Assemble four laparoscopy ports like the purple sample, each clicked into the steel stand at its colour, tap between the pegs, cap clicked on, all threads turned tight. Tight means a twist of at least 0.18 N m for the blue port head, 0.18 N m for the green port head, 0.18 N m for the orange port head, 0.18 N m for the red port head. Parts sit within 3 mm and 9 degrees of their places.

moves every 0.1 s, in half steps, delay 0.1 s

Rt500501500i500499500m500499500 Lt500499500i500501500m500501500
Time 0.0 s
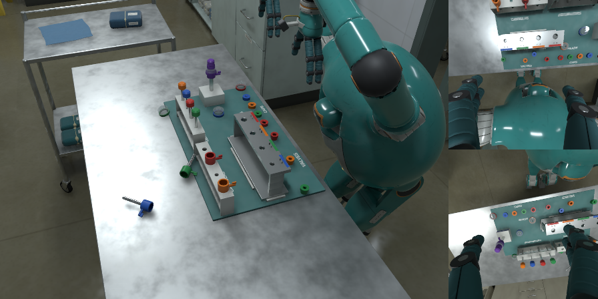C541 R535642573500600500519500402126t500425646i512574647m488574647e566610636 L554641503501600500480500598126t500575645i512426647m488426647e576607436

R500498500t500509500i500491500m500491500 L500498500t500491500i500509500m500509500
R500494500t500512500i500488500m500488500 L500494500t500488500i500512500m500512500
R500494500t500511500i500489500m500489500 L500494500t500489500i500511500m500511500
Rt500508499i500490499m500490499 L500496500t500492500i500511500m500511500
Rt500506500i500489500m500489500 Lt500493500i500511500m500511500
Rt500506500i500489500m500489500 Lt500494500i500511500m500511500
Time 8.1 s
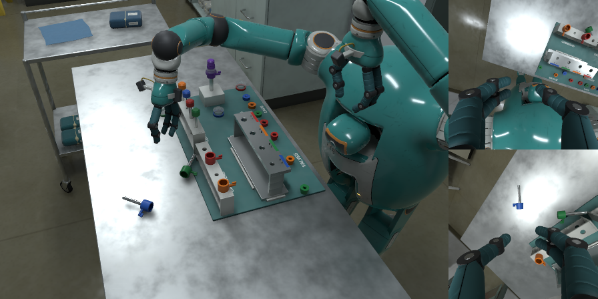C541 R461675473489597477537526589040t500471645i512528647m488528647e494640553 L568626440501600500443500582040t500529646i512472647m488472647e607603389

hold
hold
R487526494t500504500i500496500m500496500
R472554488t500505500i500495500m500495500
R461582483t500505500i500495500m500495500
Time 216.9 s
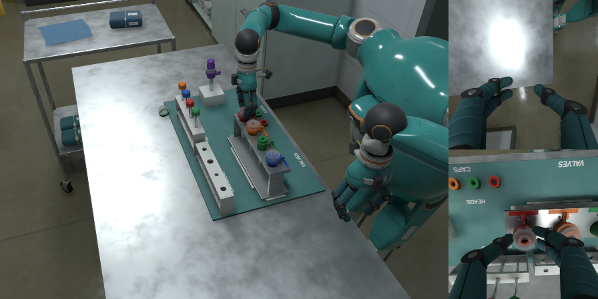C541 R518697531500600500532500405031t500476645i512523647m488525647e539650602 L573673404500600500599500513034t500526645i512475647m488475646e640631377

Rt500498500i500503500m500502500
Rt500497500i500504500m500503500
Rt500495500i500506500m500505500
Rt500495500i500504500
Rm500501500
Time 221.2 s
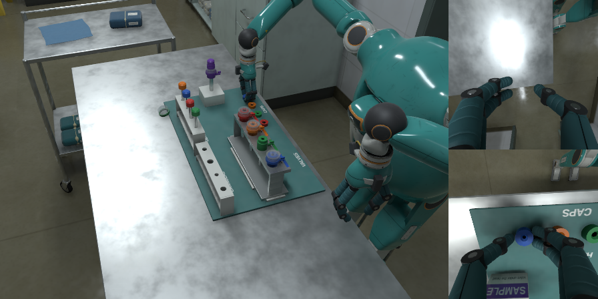C541 R523729599501600500533500405026t500477645i512520646m488519647e577637638 L573673404500600500599500513034t500526645i512475647m488475646e640631377

Rt500502500i500499500m500499500
Rt500508498i500496499m500497499
Rt500512496i500494497m500494497
Rt500512496i500492497m500493497
R500498500t500511496i500491497m500492497
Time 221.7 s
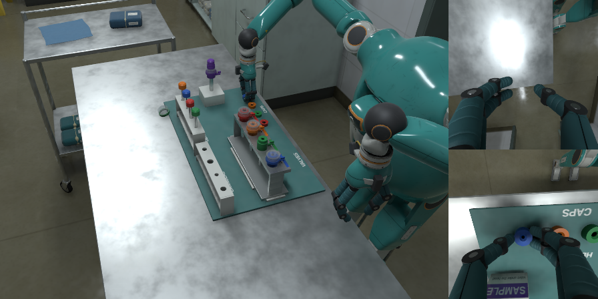C541 R523729599501600500533500405022t500479645i512518646m488517646e577637638 L573673404500600500599500513034t500526645i512475647m488475646e640631377

R501478496t500511497
R503458488
R503458480t500507498i500493498m500495499
R503468472500498500500
R504466453
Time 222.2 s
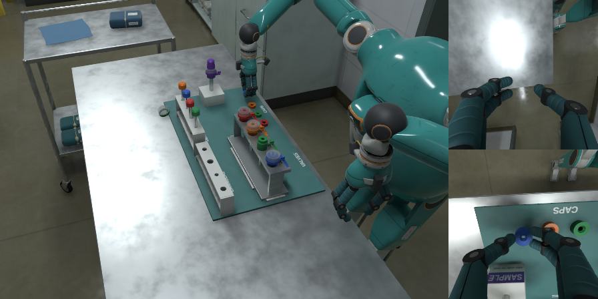C541 R523721596500600500533500405022t500479645i512519646m488517646e578634638 L573673404500600500599500513034t500526645i512475647m488475646e640631377

R505458433500496500500
R508450413500496500500
R509444403500496500500e454520479
R510440399500494500500
R511440397500494500500m500494498
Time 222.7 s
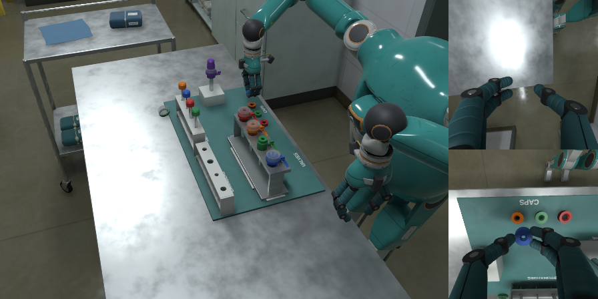C541 R525708575500600500536500407022t500479645i512519646m488517646e568639633 L573673404500600500599500513034t500526645i512475647m488475646e640631377

R511442397499494498500
R510440399499496498500t500508498i500492498
R510440399500496500500
R510446406500494500500
R508460423e450496437
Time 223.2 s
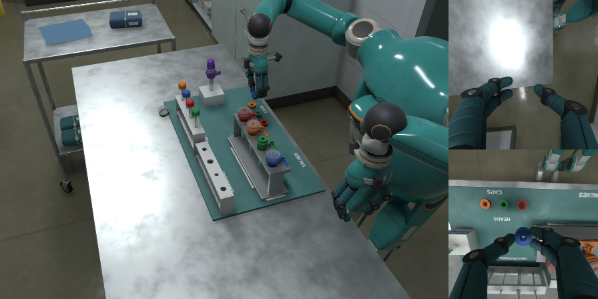C541 R528692548500600500541500409022t500479645i512518646m488517646e549645617 L573673404500600500599500513034t500526645i512475647m488475646e640631377

R505474443
R505484450498498499500
R507488444498496499500
R508488422500496500500e465484429
R509490397500496500500e461480407
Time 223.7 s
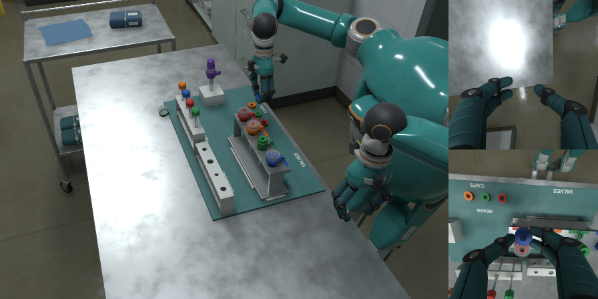C541 R530686531500600500544500410022t500479645i512518646m488517646e540643601 L573673404500600500599500513034t500526645i512475647m488475646e640631377

R512492383500494500500e464472393
R513496381498494499500e473476390
R511498381498494499500t500509497i500492497m500494498e480486387
R510500383498494499500t500511496i500491497m500493498
R512506385499494502500
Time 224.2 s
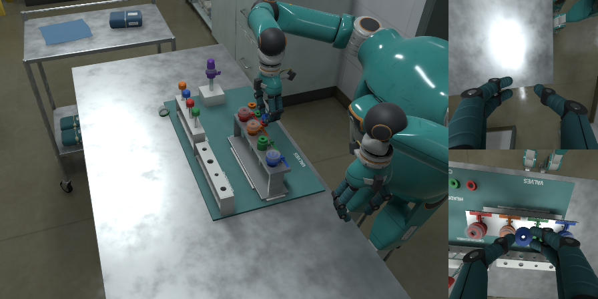C541 R533685500501600501548500412022t500479645i512518646m488517646e533638571 L573673404500600500599500513034t500526645i512475647m488475646e640631377

R512508391499494502500
R510512416
R506516446498496501500
R502512476
R500504494
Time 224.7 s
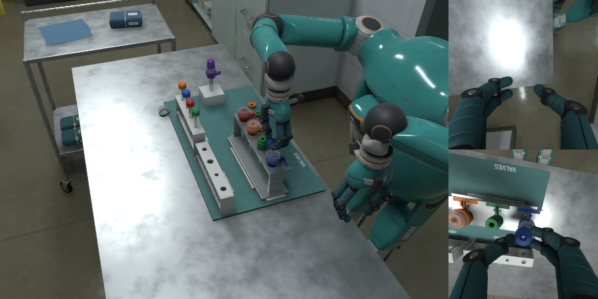C541 R535688478500600501552500415021t500479645i512518646m488517646e534639552 L573673403500600500599500513034t500526645i512475647m488475646e640631377

hold
hold
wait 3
R500510500
R500520500501502498500
R501522498
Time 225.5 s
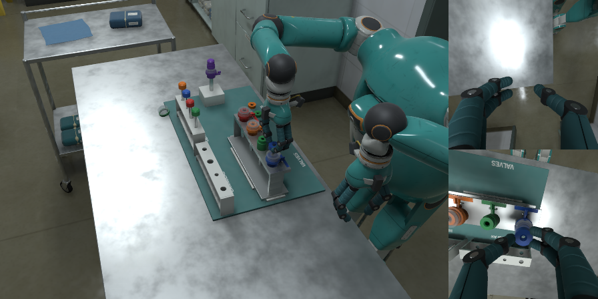C541 R535689478500600500552500415021t500479645i512518646m488517646e534641552 L573673404500600500599500513034t500526645i512475647m488475646e640631377

R499518498
R500510500 L500500500
hold
hold
hold
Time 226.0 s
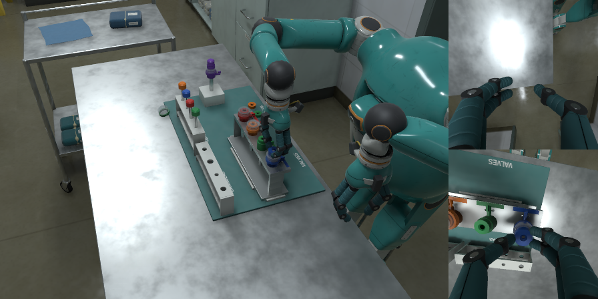C541 R535692478501600500551500414021t500479645i512518646m488517646e533642552 L573673403500600500599500513034t500526645i512475647m488475646e640631377

hold
hold
R499500502
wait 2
R499500502500504500500t500505499i500495499m500496499
R499500502500506500500t500499500i500499500m500499500
Rt500498500i500501500m500501500
R500498500t500497500i500502500m500503500
R500484500i500503500
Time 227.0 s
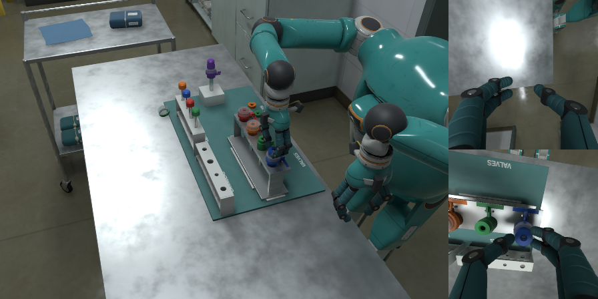C541 R535692478501600500549500413026t500477645i512520647m488519647e533642552 L573673404500600500599500513034t500526645i512475647m488475646e640631377

R499472504
R491478520t500501500i500502500m500503500
R483494535t500500499
R487508527t500499500i500501500
R495514511
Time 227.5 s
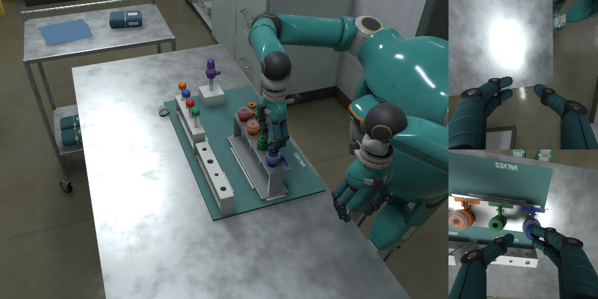C541 R533689483501600500549499413030t500476645i512523647m488523647e533640557 L573673404500600500599500513034t500526645i512475647m488475646e640631377

R500520500m500501500
R501522498
Ri500502500
R498516501i500503501m500503501
R498502501i500504501m500504501
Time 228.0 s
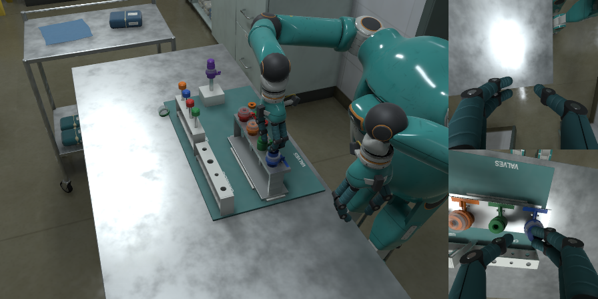C541 R533690483501600499549498413029t500475645i512521645m488521645e533641558 L573673404500600500599500513034t500526645i512475647m488475646e640631377

R498486501i500504502m500505502
R500484500i500504502
Ri500501500m500501500
Ri500499500m500499500
hold
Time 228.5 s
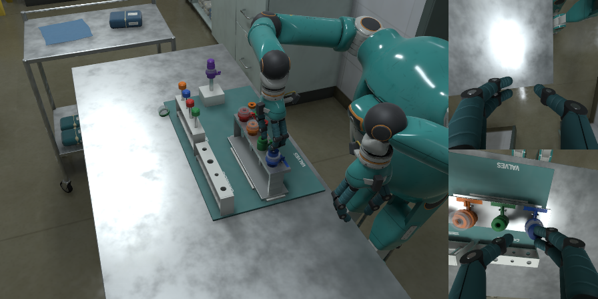C541 R533688483501600500549500413033t500475645i512525647m488525647e533640557 L573673404500600500599500513034t500526645i512475647m488475646e640631377

R499498504t500497500i500502500m500502500
R499486520500496500500
R497476543499492502500
R496482578499486502500
R495496606500480500500
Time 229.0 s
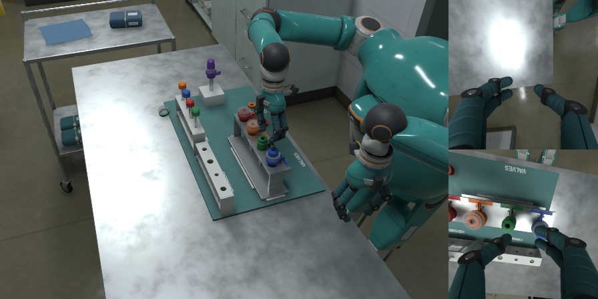C541 R532685492500600500554500416038t500472645i512527647m488527647e533638567 L573673403500600500599500513034t500526645i512475647m488475646e640631377

R493504620501476498500
R493504622501476498500
R494502618502478501500
R494504610502478501500
R496506586502484499500
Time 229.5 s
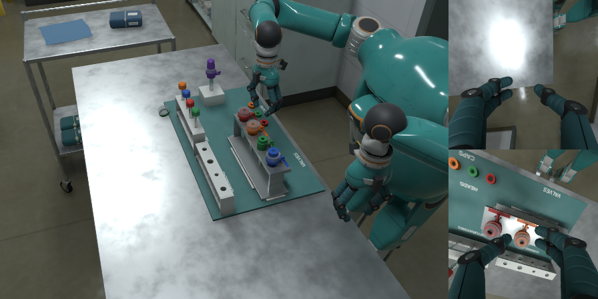C541 R530685524500600500571500429038t500472645i512527647m488527647e539640598 L573673404500600500599500513034t500526645i512475647m488475646e640631377

R496510561502488499500
R497516551502490501500
R496524555500490500500
R495538575500486500500
R496552594500482500500
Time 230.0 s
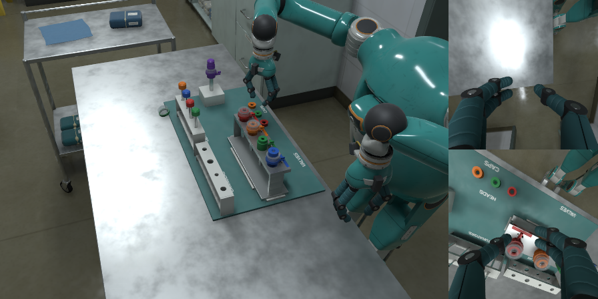C541 R529691541500600500578500438038t500472645i512527647m488527647e547641614 L573673403500600500599500513034t500526645i512475647m488475646e640631377

R495560604500480500500
R495560606502480501500
R495560606502480501500
R493560604500480500500
R493560604500480500500
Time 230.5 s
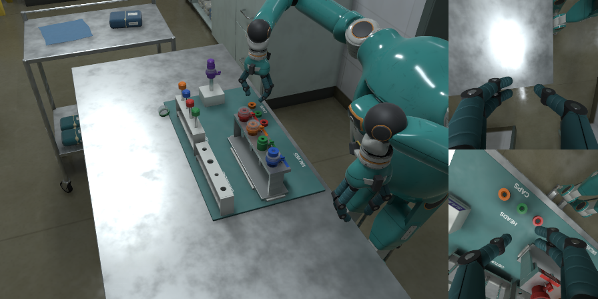C541 R528708570501600500589499453038t500472645i512527647m488527647e567639633 L573673404500600500599500513034t500526645i512475647m488475646e640631377

R495556598502480501500
R497550574502486501500
R497542543500492500500
R497524518
R498508506
